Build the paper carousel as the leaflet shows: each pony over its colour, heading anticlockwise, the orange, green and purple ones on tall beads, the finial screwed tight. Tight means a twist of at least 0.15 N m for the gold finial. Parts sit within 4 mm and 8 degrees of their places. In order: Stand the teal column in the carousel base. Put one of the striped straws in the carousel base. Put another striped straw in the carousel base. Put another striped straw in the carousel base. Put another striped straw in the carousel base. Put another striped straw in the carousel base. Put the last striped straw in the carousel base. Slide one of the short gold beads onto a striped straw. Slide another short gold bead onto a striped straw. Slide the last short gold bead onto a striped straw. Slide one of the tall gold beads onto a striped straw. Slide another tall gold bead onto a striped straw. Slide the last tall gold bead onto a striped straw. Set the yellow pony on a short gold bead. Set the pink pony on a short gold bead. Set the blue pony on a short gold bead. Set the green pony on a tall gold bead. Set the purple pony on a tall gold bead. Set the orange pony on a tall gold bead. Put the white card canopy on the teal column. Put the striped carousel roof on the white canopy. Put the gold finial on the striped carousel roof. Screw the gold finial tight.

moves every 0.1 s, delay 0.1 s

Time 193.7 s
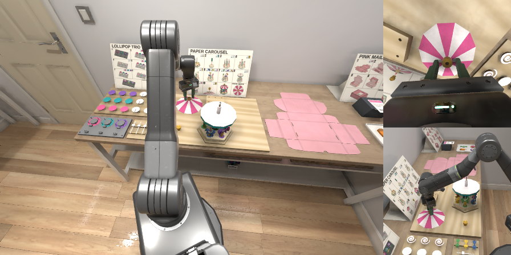C550 R496654438500600500410500456042e478541364

R499499499500500500479
hold
hold
R500499499
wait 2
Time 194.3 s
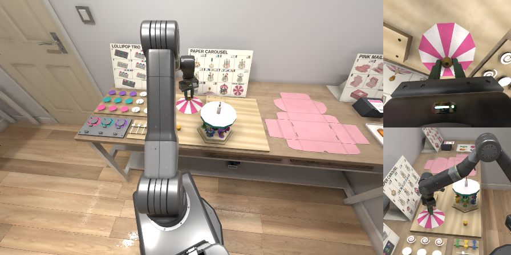C550 R496654438500600500410500456025e478542364

R500497499
R500487499
R500475498
R501462495
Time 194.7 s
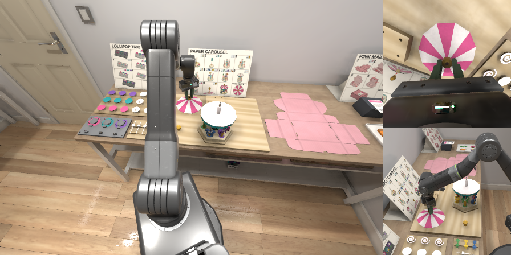C550 R496652438500600500410500456024e478541363

R503452493
R507449488
R510450484
R513453479
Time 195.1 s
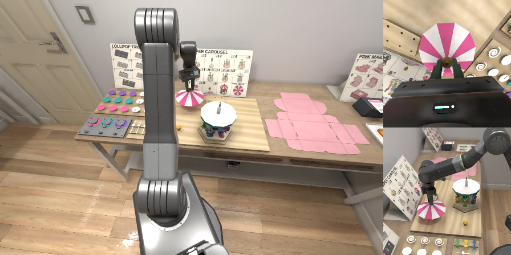C550 R498633435500600500410500456024e478532355

R515455475
R518458471
R519461468
R521465465
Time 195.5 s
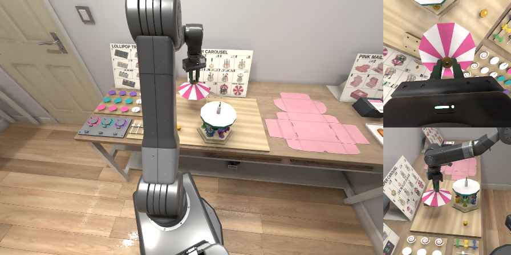C550 R504614425500600501410500456024e481522341

R523468463
R524470462
R524472461
R525474460
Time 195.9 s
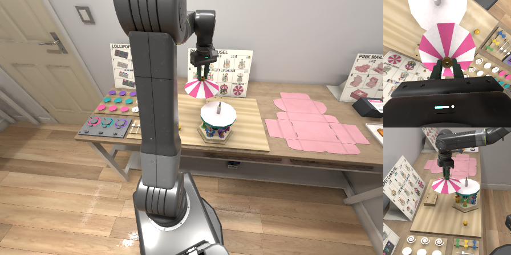C550 R514600410500600501410500456024e483514327

R526475460
R526476459
R524479460
R521487466
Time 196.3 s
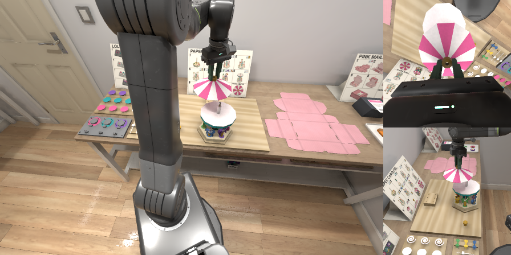C550 R525590393500600501410500456024e484509312

R516497474
R509512485
R503526494
R500539499
